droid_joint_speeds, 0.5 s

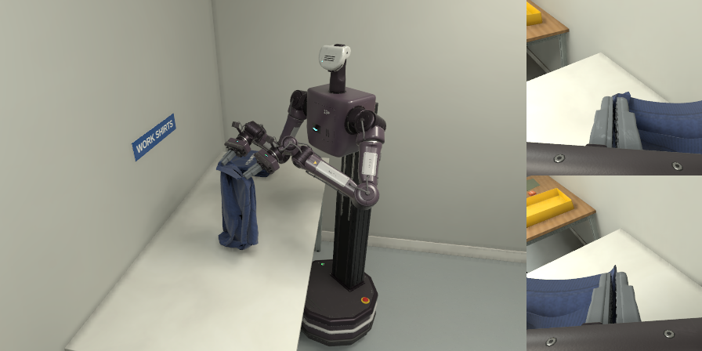R joints 17 11 -14 122 -24 -67 37, 599 -91 1240, 88 24 -40, 24 -97 -5, 4. L joints 34 32 -47 125 12 -76 46, 579 75 1240, 91 -8 -40, -5 -100 8, 3. Torso joints 874. Base. Camera 1185 1199 1909, -46 -76 -47, -84 54 -4

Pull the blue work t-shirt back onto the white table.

[-0.16, 0.02, 0.02, 0.21, -0.02, -0.06, 0.02, 0.98, 0.14, 0.19, -0.26, 0.18, 0.12, -0.11, 0.15, 1.00, 0.000, 0.061, 0.004, 0.004]
